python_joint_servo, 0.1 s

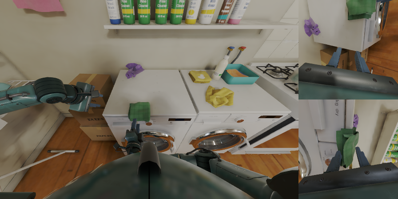R joints 30 1 -94 83 -55 -88 -7, 424 75 848, 100 0 -9, 9 28 96, 42. L joints 83 75 -90 130 57 -59 -41, 458 252 1006, 59 -16 -79, -76 21 -61, 39. Torso joints 427. Base. Head 0 45. Camera 111 0 1358, 71 0 -71, 0 -100 0
right.servo_j([0.516, 0.025, -1.636, 1.447, -0.963, -1.544, -0.128])
right.gripper.move(0.042)
left.servo_j([1.453, 1.301, -1.562, 2.276, 0.999, -1.035, -0.711])
left.gripper.move(0.039)
torso.move(0.427)
base.move(0.000, 0.000, 0.000)
head.move(0.000, 0.784)

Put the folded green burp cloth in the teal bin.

right.servo_j([0.493, 0.032, -1.610, 1.451, -0.990, -1.519, 0.019])
